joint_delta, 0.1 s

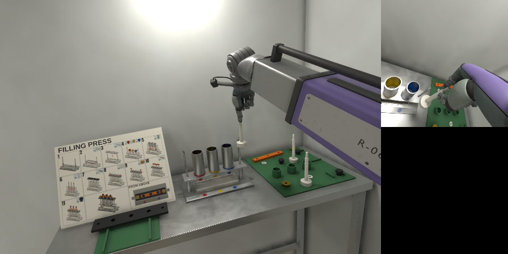R joints -11 109 118 -19 -77 30, 714 86 1148, 0 -1 -100, 94 -35 0, 0, tips 15 41 121, 17 62 122, 7 32 71, -8 29 64, -17 31 56. Torso joints 650. Base. Camera 8 356 1366, 95 -12 -29, -16 -98 -14

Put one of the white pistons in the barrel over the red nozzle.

R451510529480476542500t502518492i502483495m500500500r500500499l501500501 B500500500
